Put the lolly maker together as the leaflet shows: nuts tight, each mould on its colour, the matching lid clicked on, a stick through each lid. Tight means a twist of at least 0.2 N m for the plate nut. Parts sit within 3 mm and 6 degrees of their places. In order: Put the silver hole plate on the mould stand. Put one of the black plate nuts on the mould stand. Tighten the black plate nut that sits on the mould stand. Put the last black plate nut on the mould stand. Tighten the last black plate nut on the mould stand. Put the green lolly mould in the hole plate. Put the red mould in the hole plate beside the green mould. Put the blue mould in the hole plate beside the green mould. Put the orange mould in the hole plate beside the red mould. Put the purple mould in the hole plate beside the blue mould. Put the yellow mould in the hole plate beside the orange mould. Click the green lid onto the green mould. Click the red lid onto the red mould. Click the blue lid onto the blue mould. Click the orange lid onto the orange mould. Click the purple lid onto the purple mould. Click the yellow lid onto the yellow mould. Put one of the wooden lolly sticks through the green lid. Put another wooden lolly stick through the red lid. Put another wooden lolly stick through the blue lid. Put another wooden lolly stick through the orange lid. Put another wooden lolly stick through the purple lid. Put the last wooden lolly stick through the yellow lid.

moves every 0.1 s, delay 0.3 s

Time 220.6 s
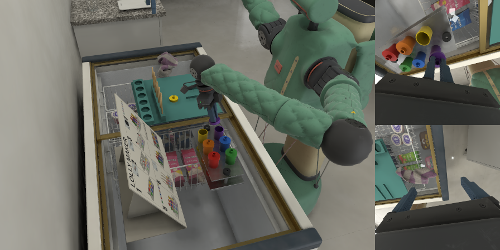C541 R453659654500600500468500595110e554615730 L526694474523597490540500592013e602637389

hold
hold
L503502499
L504506498
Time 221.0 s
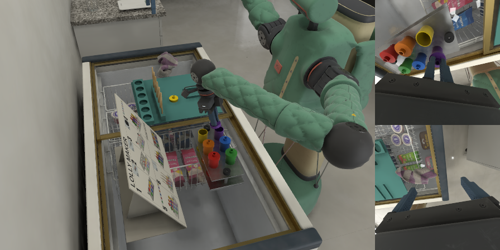C541 R453659654500600500468500595110e554615730 L527696474524597490540500592013e602638389

L505507497
L506504497
L507501497
L507500497
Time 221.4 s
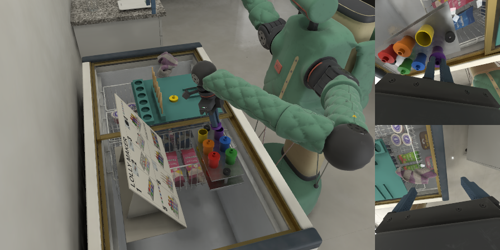C541 R453659654500600500468500595110e554615730 L528698473523597490540500592013e603639388

L506499497
L505500498
L504500499501500502500
L503501499502500505500
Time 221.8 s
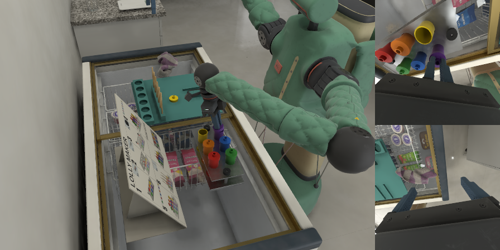C541 R453659654500600500468500595110e554615730 L530699472523597490540500592013e605640387

L503502499504500510500e516506493
L503502498506500513500
L501502499506500514500
L500503500506500512500
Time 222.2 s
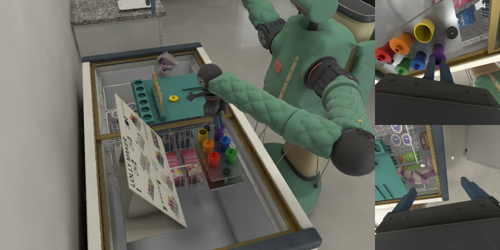C541 R453659654500600500468500595110e554615730 L531700472517598492540500592013e609642385

L500502501504500508500
L500501500
hold
hold
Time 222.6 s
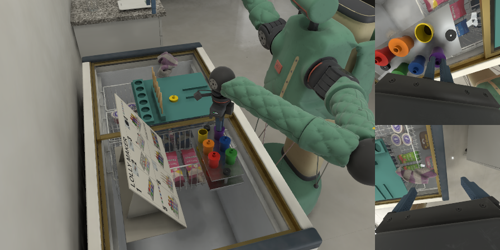C541 R453658654500600500468500595110e554615730 L531701472500600500540500592013e618646382

L501504499
L501506499
L501508499
L501510499
hold
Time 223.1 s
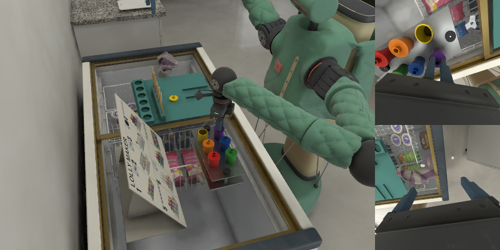C541 R453659654500600500468500595110e554615730 L530701472500600500540500592013e619646381

L501508499
L501504499
L501501499
hold
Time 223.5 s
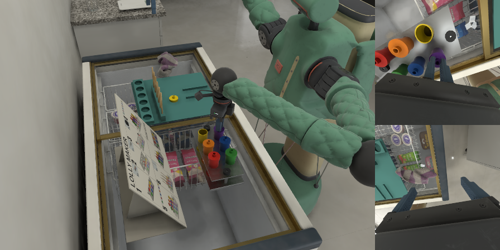C541 R453659654500600500468500595110e553615730 L530701472500600500540500592013e618647381

L502501500
hold
hold
L501501500500500500515
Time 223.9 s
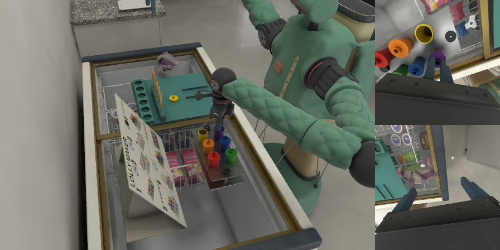C541 R453659654500600500468500595110e554615730 L530701472500600501540499592013e618647381

hold
hold
hold
L502500499
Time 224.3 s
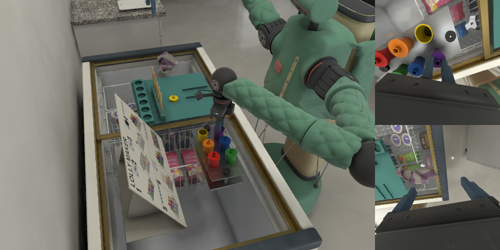C541 R453659654500600500468500595110e554615730 L530701472500600500540500592028e618647381

L502495499
L501488501e495492504
L497479507
L491473515
L483477527
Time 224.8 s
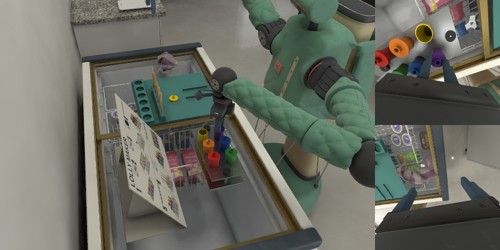C541 R453659654500600500468500595110e554615730 L530699472500600500540500592028e619646382

L476487538e451480522
L472496545e444481527
L471501546e444486528
L472505545e446491529
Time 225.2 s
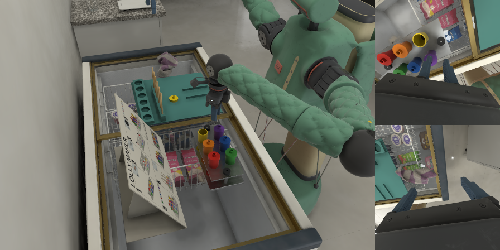C541 R453659654500600500468500595110e554615730 L524691483500600500540500592028e606638387

L473507545e447493531
L472509545e447496534
L472509544e449498535
L473510544e451500537
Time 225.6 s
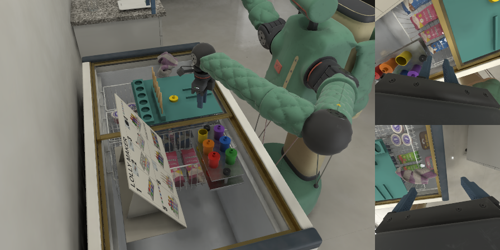C541 R453659654500600500468500595110e554615730 L511693502500600500540500592028e585632400

L473510544e454501537
L472511544e454504539
L472512544e455506541
L474515542e459508540
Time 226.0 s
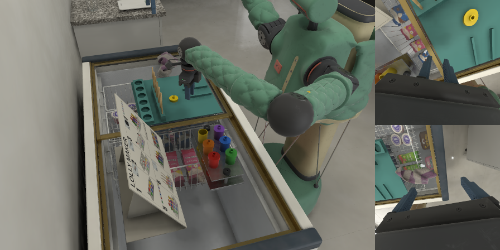C541 R453659654500600500468500595110e554615730 L499697521500600500540500592028e566630414

L476518540
L482521530
L488522520
L494517509
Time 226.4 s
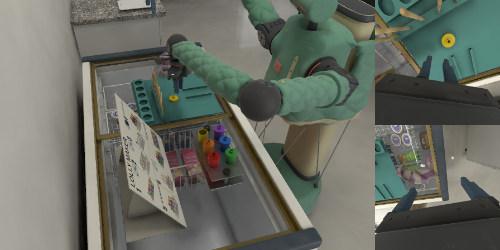C541 R453659654500600500468500595110e554615730 L489703537500600500540500592028e553631427

L499510503
L501504500
hold
hold
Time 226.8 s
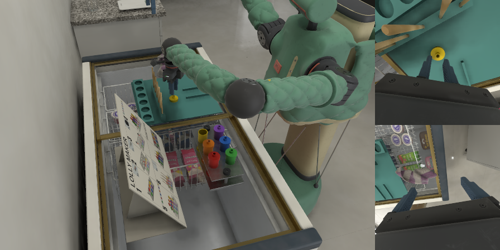C541 R453659654500600500468500595110e554615730 L484711545500600500540500592028e545636435

hold
L501508499
L501516499
L501518500e493510505
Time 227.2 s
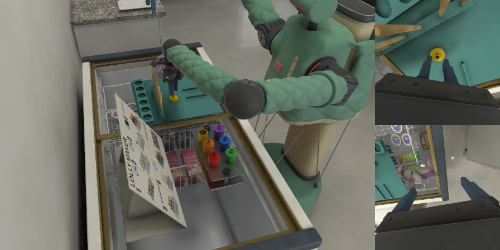C541 R453659654500600500468500595110e554615730 L484712545500600500540500592028e544637435

L501514500
L501507500
hold
hold
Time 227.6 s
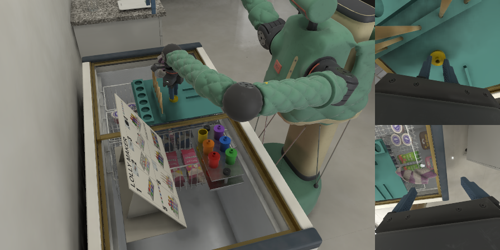C541 R453659654500600500468500595110e554615730 L484718545500600500540500592028e543639435

L501499499500500500472
hold
hold
hold
L502496500
